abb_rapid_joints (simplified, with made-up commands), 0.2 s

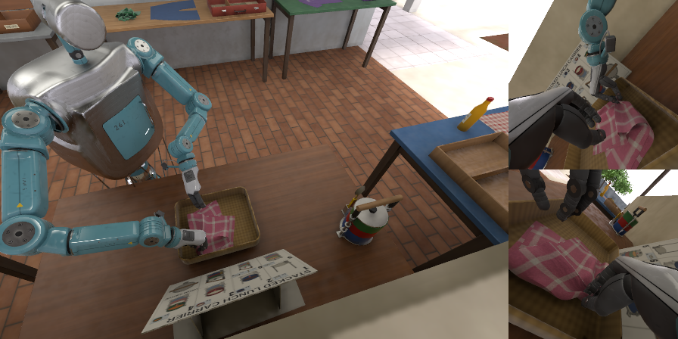R joints 62 54 -80 90 60 -36 15, 536 -269 827, 0 -1 -100, 88 48 0, 0, tips 16 34 124, 22 48 125, 3 46 125. L joints 56 5 -76 92 13 -55 37, 484 -142 901, 30 -15 -94, -62 72 -32, 15, tips 16 -31 124, 21 -60 126, 4 -61 125. Torso joints 325. Base. Camera 824 -481 1664, -21 58 -79, 94 35 1
T_ROB_R: MoveAbsJ [61.9,54.4,-79.6,90.4,60.2,-36.4,14.6], v10, fine, tool0;
T_ROB_R: g_MoveTo 0.0;
T_ROB_R: Set_thumb [15.6,34.3,124.3];
T_ROB_R: Set_index [21.7,48.2,125.0];
T_ROB_R: Set_middle [2.5,45.9,125.2];
T_ROB_L: MoveAbsJ [55.6,5.4,-75.8,92.0,12.6,-54.6,36.9], v10, fine, tool0;
T_ROB_L: g_MoveTo 14.8;
T_ROB_L: Set_thumb [15.6,-31.0,124.2];
T_ROB_L: Set_index [21.2,-60.0,125.9];
T_ROB_L: Set_middle [4.2,-61.5,125.5];
Set_torso [324.9];
Set_base [0.0,0.0,0.0];

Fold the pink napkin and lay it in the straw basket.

T_ROB_R: MoveAbsJ [61.9,54.3,-79.6,90.3,60.2,-36.3,14.5], v10, fine, tool0;
T_ROB_R: Set_thumb [18.4,61.2,113.2];
T_ROB_R: Set_index [18.2,30.3,116.0];
T_ROB_R: Set_middle [4.6,38.5,120.1];
T_ROB_L: MoveAbsJ [57.3,2.1,-72.3,82.2,19.0,-54.8,37.3], v200, fine, tool0;
T_ROB_L: g_MoveTo 7.3;
T_ROB_L: Set_thumb [15.6,-35.0,124.2];
T_ROB_L: Set_index [21.1,-56.2,125.8];
T_ROB_L: Set_middle [4.2,-56.5,125.5];
